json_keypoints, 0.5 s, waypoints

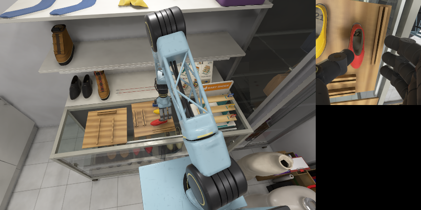R 594 22 1031, -24 0 -97, -97 -4 24, 48, tips 0 -37 176, 30 34 178, 0 34 178, -30 34 178. Base. Head -12 53. Camera 13 188 1960, 58 -12 -80, -20 -98 0
{"arm": {"points": [622.8, 21.5, 1147.6, 626.8, 23.4, 1023.0, 561.1, 20.5, 1039.3], "thumb": [0.0, -36.9, 175.8], "index": [30.3, 34.4, 178.0], "middle": [0.0, 34.2, 177.8], "ring": [-30.3, 34.4, 177.8]}, "base": [0.0, 0.0, 0.000], "head": [-0.205, 0.930]}

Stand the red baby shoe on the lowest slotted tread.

{"arm": {"points": [630.1, 36.0, 1142.2, 634.9, 36.7, 1017.6, 569.2, 31.7, 1033.5], "thumb": [0.0, -36.5, 175.7], "index": [30.3, 35.1, 178.1], "middle": [0.0, 34.8, 178.0], "ring": [-30.3, 34.4, 177.9]}, "head": [-0.202, 0.930]}
